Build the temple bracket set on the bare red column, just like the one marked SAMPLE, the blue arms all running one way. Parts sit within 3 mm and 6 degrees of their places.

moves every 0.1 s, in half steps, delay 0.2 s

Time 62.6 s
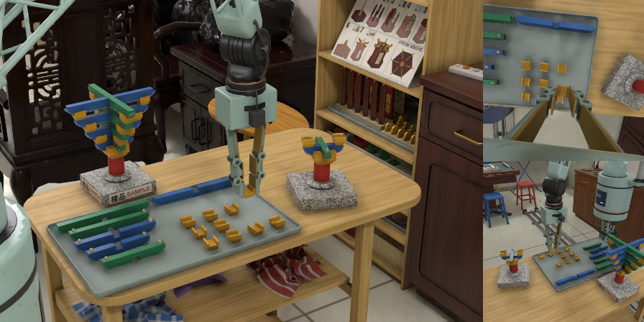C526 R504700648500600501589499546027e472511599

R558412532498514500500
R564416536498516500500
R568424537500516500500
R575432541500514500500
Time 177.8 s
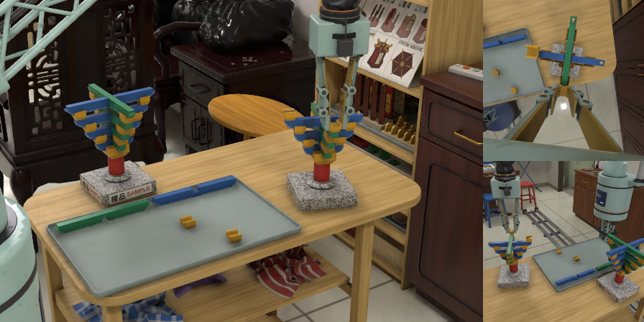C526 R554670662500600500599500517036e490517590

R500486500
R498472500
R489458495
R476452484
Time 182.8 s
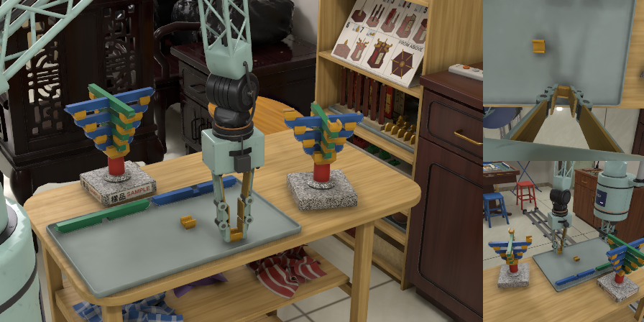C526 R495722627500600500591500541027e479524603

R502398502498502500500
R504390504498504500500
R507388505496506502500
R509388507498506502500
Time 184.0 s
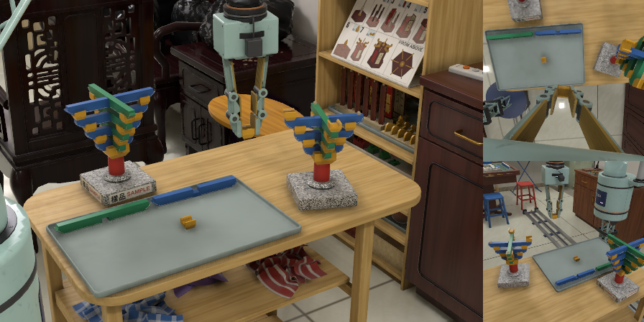C526 R504656634500600500595500532027e462478575

R579456564500506500500
R586478572502508498500
R590494573502508498500
R592502575502506498500
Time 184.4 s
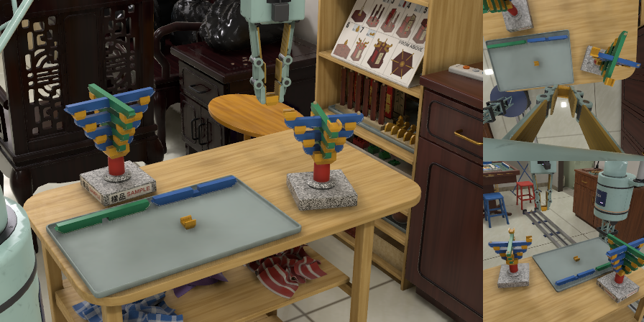C526 R517645645499600499596502528027e465480575

R590508575504506498500
R590508575504506496500
R590506573504506496500
R592506573504506496500
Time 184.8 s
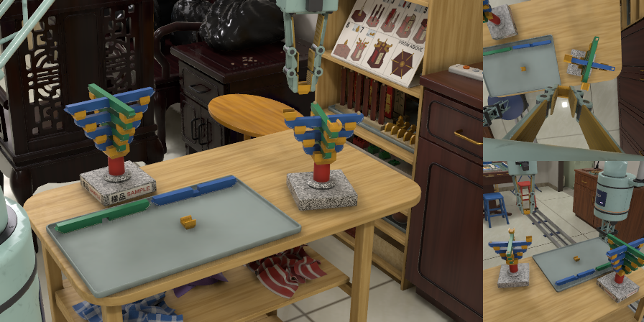C526 R538645662498600498597503523027e477498585

R592508573506506495500
R590510573506506495500
R584514570
R577520564504504496500
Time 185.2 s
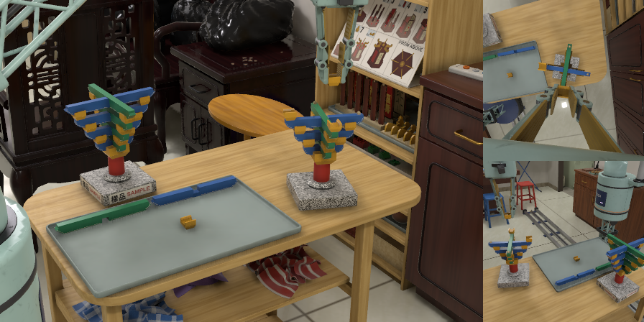C526 R557645676498600498598502519027e488519593

R562528552
R546536537
R526534521
R511526511
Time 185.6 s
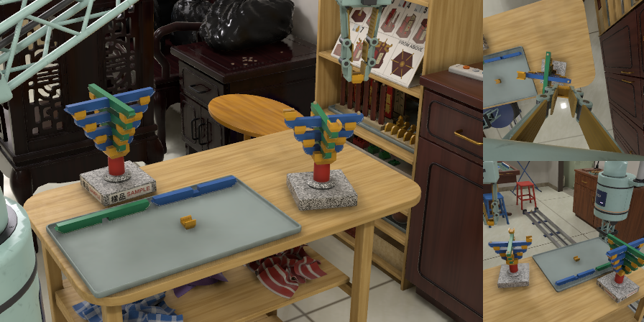C526 R569649686498600498599502517027e494539599

R502514504
hold
hold
hold
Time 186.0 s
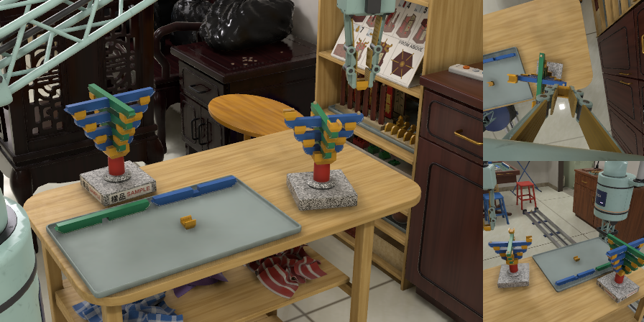C526 R572654688500600500599500517027e496545600

hold
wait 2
R500514500
R500530500
R502550500
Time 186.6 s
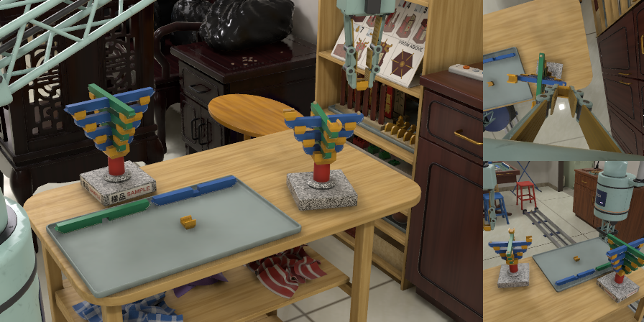C526 R572654688500600500599500517027e496545600

R502558500
R500556500
R500544500
R500530500
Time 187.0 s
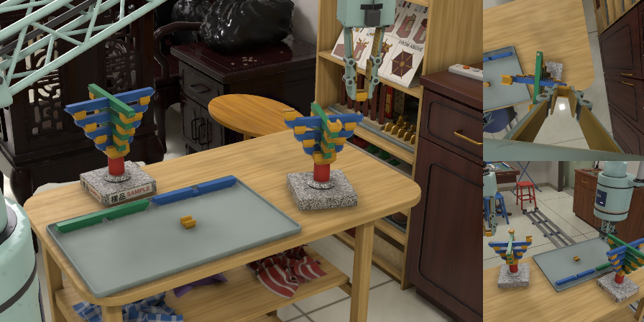C526 R572664688499600499599501517027e498552601

R500522500
R500512500
hold
hold
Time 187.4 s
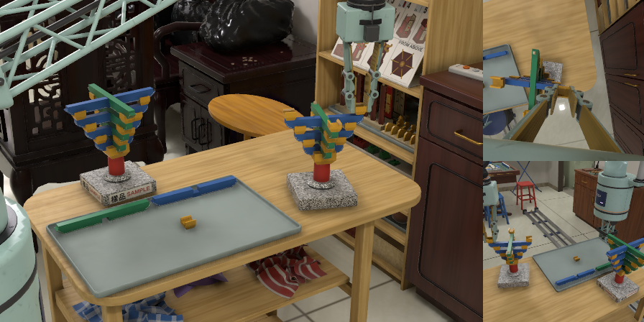C526 R572670688500600500599500517027e498553602

hold
R500500500500502500510
R500500500500502500508
R500500500500500500500
hold
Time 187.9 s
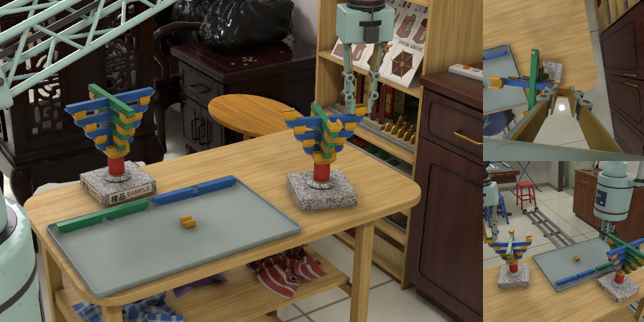C526 R572670688500600500599500516028e498553602

R500494500
R500480500
R496468498
R485460493
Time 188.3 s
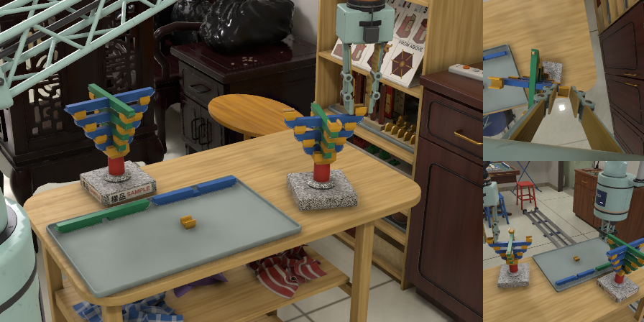C526 R572670688500600500599500516036e498552602

R466462485500498500500
R439468474
R420478464500496500504
R405486457498492500500
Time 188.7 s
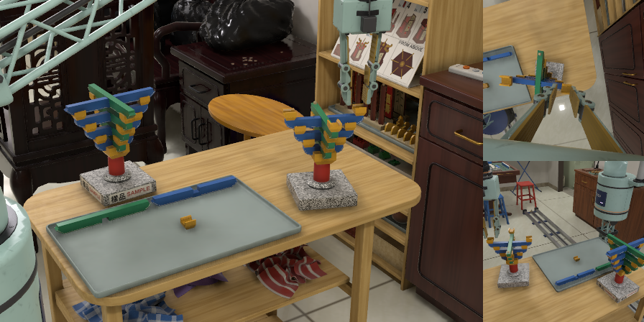C526 R567662686500600501598500517036e493537599

R399490454498490502500
R395494455498490502500
R397498454496490502500
R397500454496490504500
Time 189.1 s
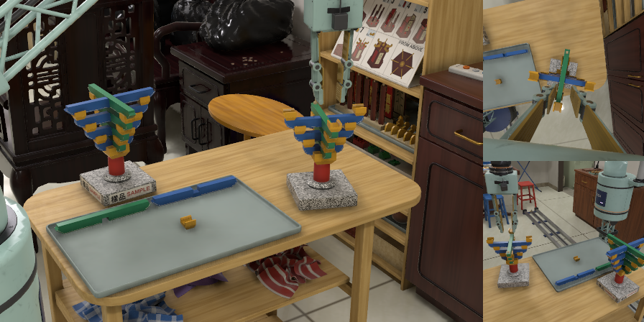C526 R550660678501600501598498522040e484519596

R399508454496490504500
R399512454496490504500
R397520456496490504500
R401530456496490504500
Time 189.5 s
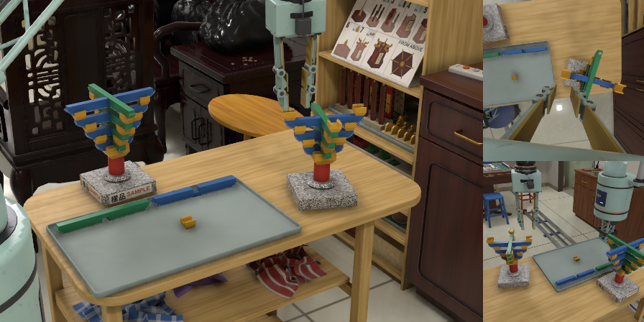C526 R525661667502600502595498530040e470500591

R405540457496490504500
R410548461496490502500
R412556461496490502500
R416566462496490504500
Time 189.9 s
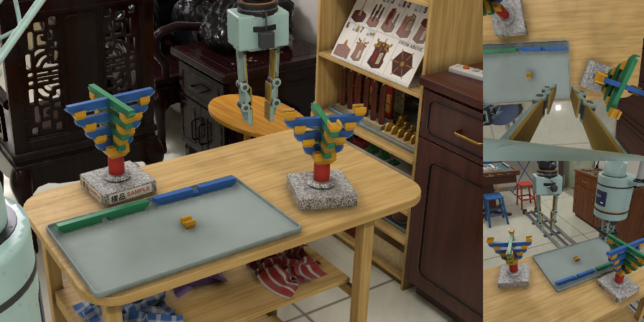C526 R505668659501600501593498537040e462494592

R422574466498490504500
R430580469498490502500
R432582469498490502500
R435588471498490502500
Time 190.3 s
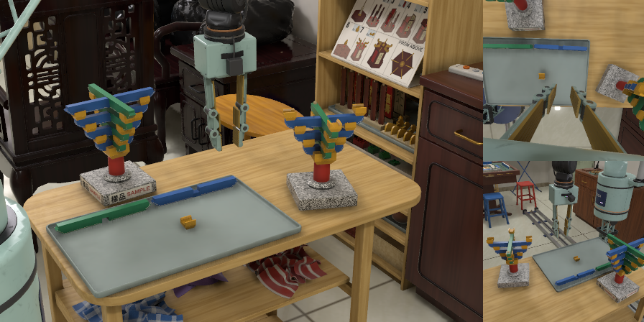C526 R487682651501600501590499543040e457497598

R439588472500490502500
R443584476500492502500
R454576479500494502500
R466568483
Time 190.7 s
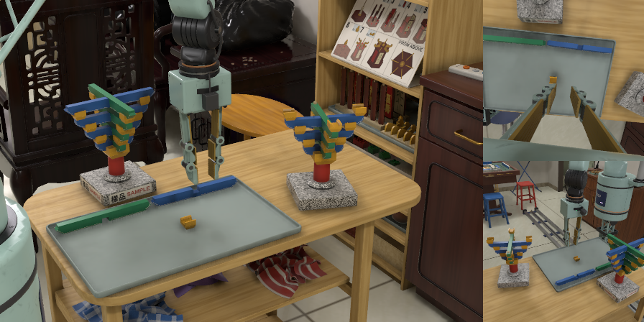C526 R475698646501600500587500549040e455505605

R479552490
R491536495
R498520498
hold
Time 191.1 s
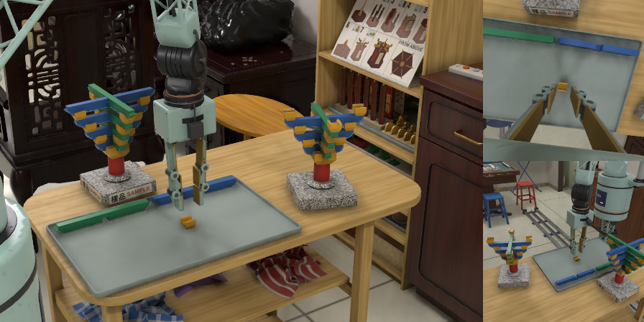C526 R467714643500600500586500551040e454516613

hold
R500500500
hold
hold
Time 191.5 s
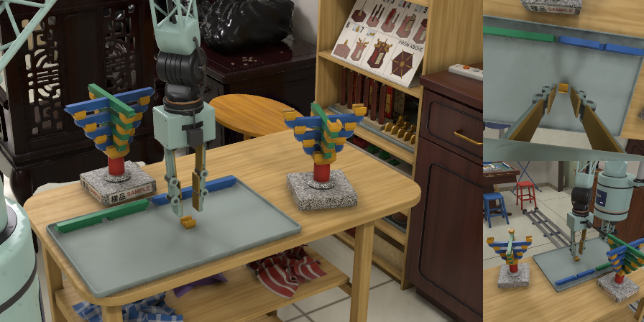C526 R467715643500600500586500551040e454517613

hold
hold
R500510500
R500520500
R500534500
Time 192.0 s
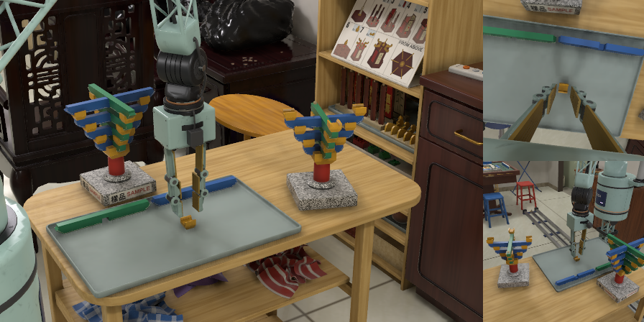C526 R467715643500600500586500551040e454518613

R500538500
R500532500
R500520500
R500508500
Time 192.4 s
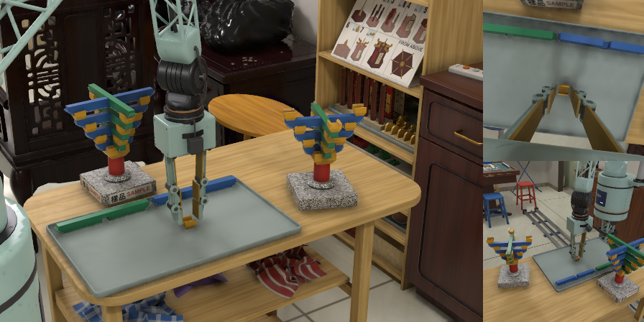C526 R467722643499600500586501551040e456524616

hold
hold
R500500500500498500460
hold
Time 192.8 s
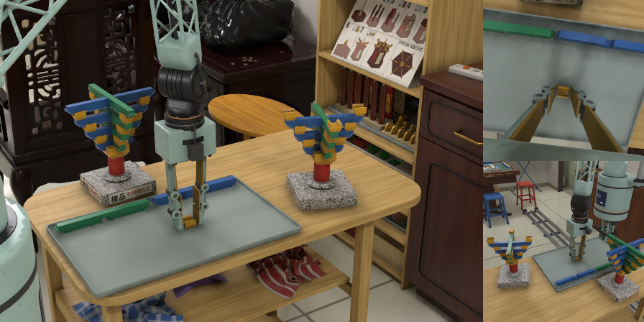C526 R467724643500600500586500551040e456525616

hold
hold
hold
hold
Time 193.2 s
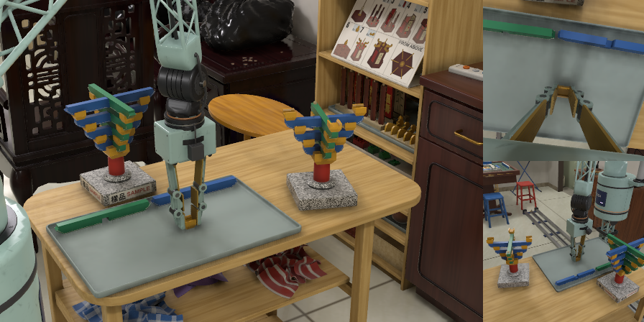C526 R467724643500600500585500552027e456525617

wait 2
R500486498
R502470500
R509446507500504500500
R518430516500508500500
R529418525498518500500
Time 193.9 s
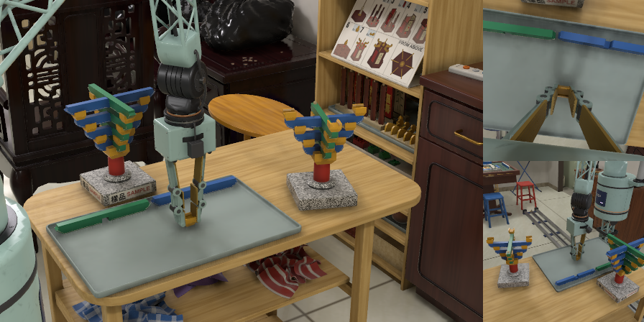C526 R467721643500600500585500552027e455522615

R537418530498528500500
R539426532498534500500
R537430530500538500500
R535434531500538500500
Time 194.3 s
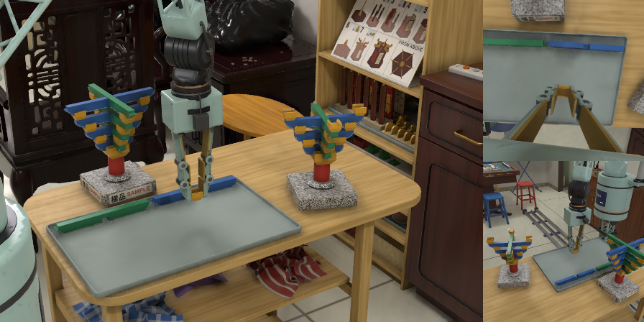C526 R474703648500600500592500538027e455508607

R537436530500538500500
R538436532500538500500
R538436532500538500500
R537436530500538500500
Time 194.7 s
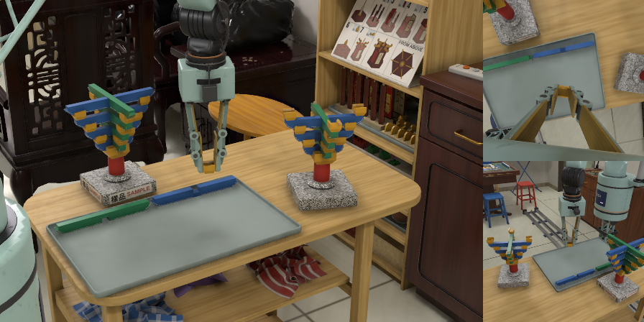C526 R482689654500600500599500511027e456501601

R537436530500538500500
R539436532500536498500
R540438534500536498500
R542442534500538500500
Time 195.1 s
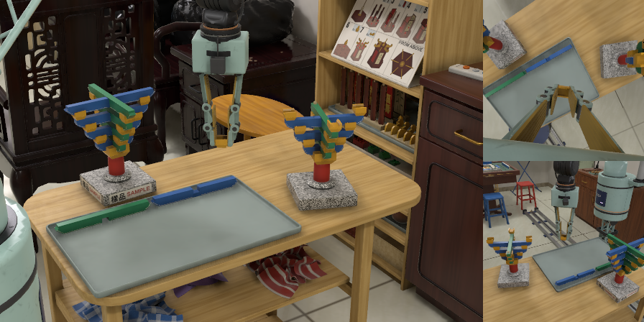C526 R490675660499600500599501483027e457496597

R542442536500538500500
R544446538500538500500
R546448539500538498500
R550452541500536498500
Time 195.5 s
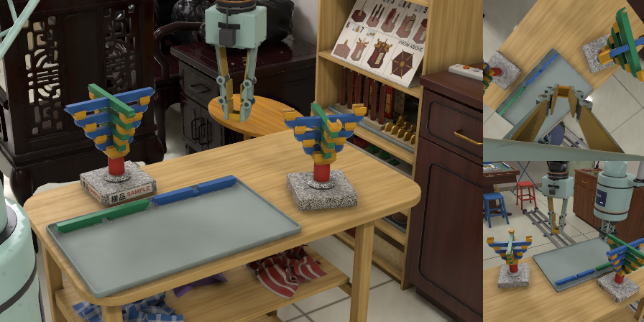C526 R499662668499600500590500457027e458495595

R553454543502536500500
R555462545502538500500
R557468546502538498500
R559476550502538498500
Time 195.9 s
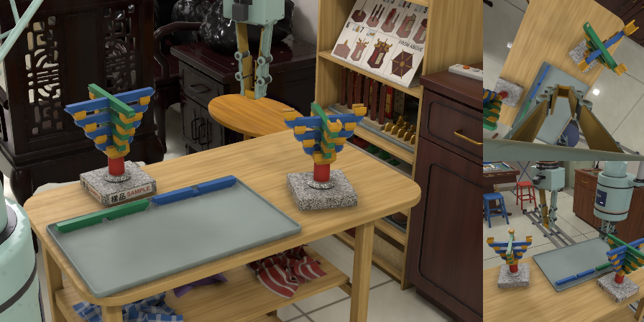C526 R509652676499600499575500434027e462498595

R562480552502538498500
R562490552502538498500
R564498554502536498500
R564504554502536498500
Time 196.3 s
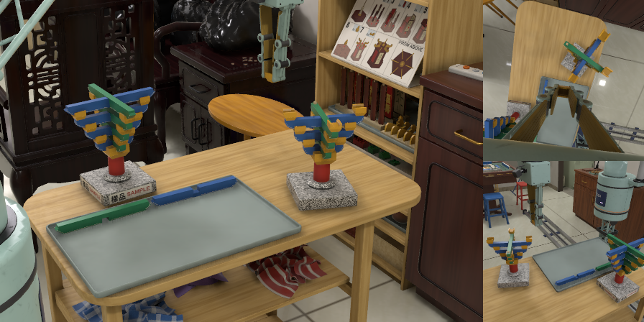C526 R522646686499600499553500415027e468508599

R564506554504536498500
R566514558504534498500
R568520557504528498500
R559530548502518498500
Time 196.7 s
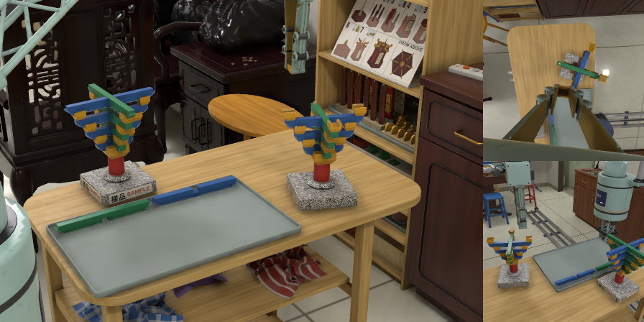C526 R534646695499600499532499405027e474520604

R542536534504508498500
R522534520
R507526509504500496500
R500514502
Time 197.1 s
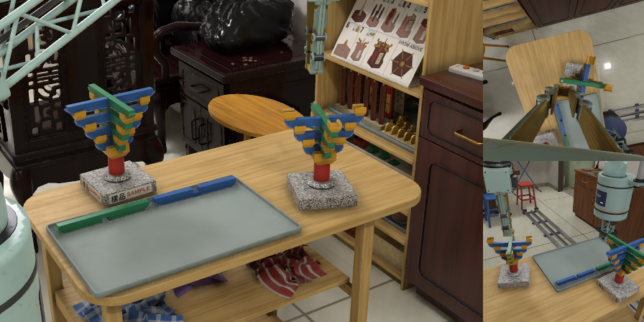C526 R546651705499600499517499402027e482544610

hold
R500500500500500500500
hold
hold
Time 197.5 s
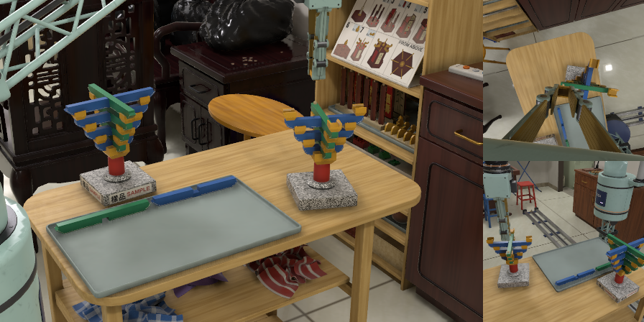C526 R546653706500600500517500402027e482542610

hold
hold
R498514500
R498528500
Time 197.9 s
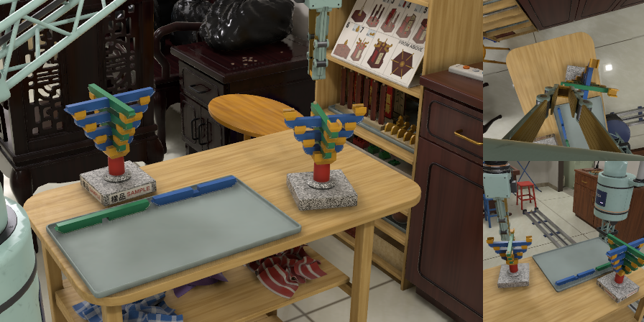C526 R547654706500600500517500402027e482543610

R498548500
R500556500
R500556500
R500548500
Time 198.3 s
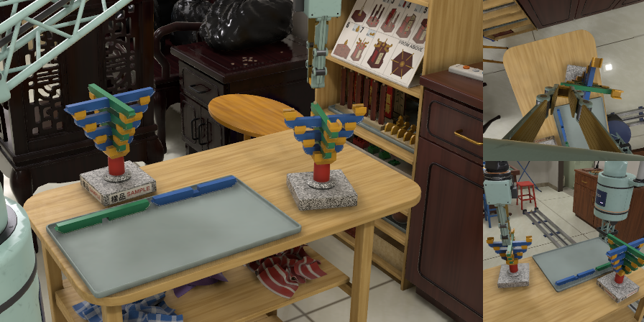C526 R546662706500600500517500402027e482547611

R500532500
R500520500
R500508500
hold
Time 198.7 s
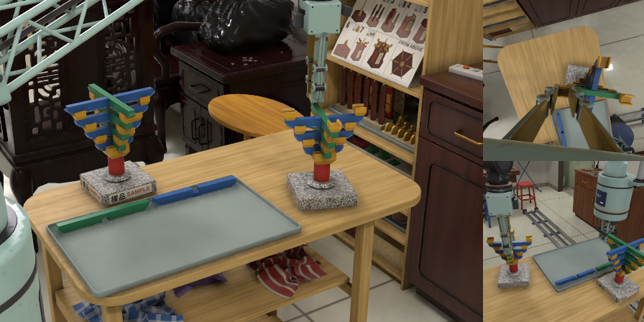C526 R546670706500600500517500402027e483551612

hold
hold
R500500500500502500510
R500500500500502500509
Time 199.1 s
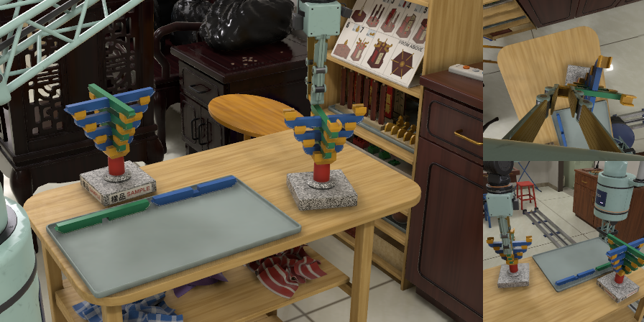C526 R546670706500600500517500402027e483550612

R500500500500500500500
hold
R500498500
R500490500
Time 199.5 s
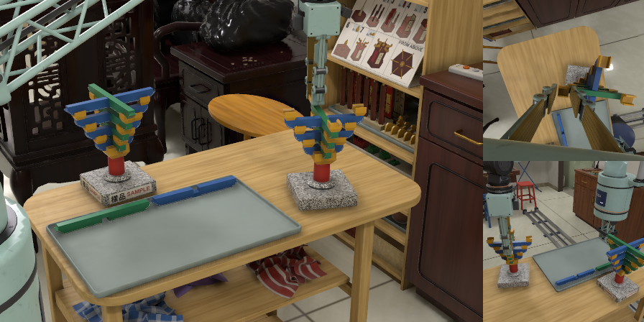C526 R546670706500600500517500401036e483550612

R500476500
R494458499
R483452496
R459466488500496500500
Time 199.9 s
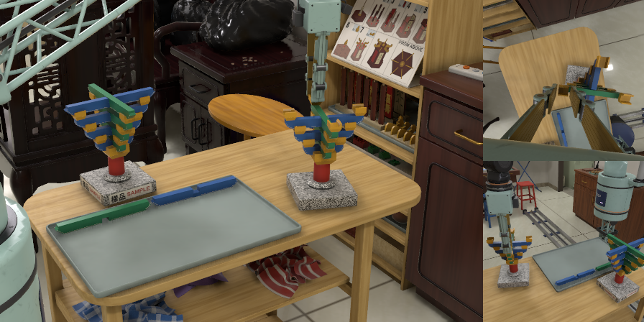C526 R546666706500600500517500401036e482547611

R436490480498494500491
R417514472498490500500
R409530471498488500500
R404542470498488502500
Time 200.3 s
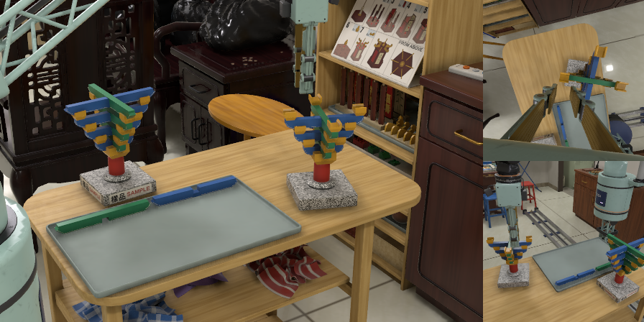C526 R534663702501600500521500402036e475532610

R407544471498488502500
R411548471498486502500
R411548471498486502500
R411550471498486502500
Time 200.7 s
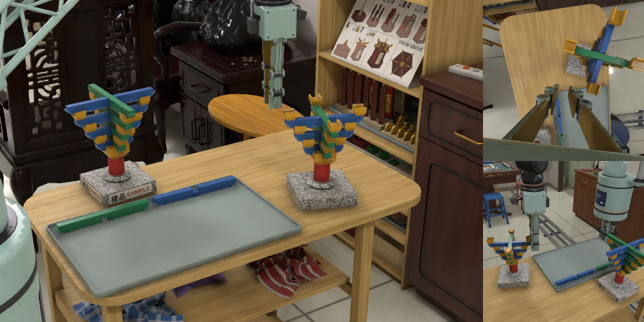C526 R514672696501600501530501405027e466522610

R409550473498486502500
R409550473498488502500
R411552471498488502500
R413552471498486502500
